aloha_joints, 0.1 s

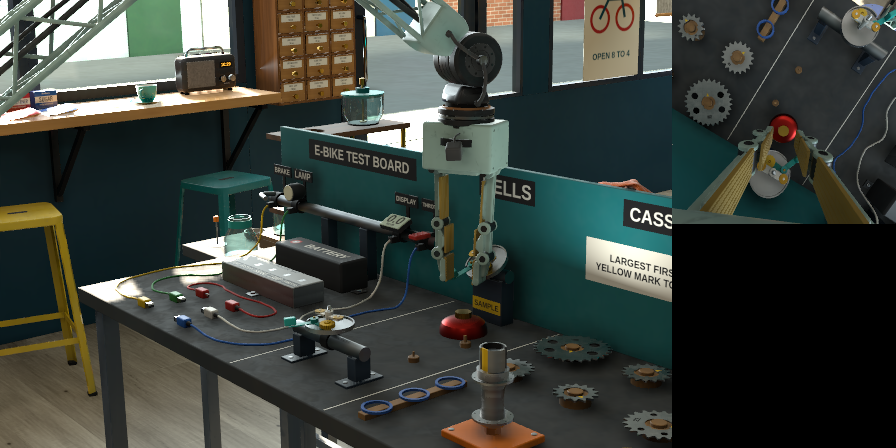R joints 17 48 82 -1 53 -41, 885 -261 113, -3 0 -100, -41 91 1, 43. Torso joints 159. Camera -331 -1554 616, 58 78 -23, 80 -60 -3
[0.292, 0.829, 1.424, -0.013, 0.918, -0.711, 0.24, 0.159]

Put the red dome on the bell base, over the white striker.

[0.295, 0.831, 1.454, -0.003, 0.857, -0.709, 0.24, 0.159]
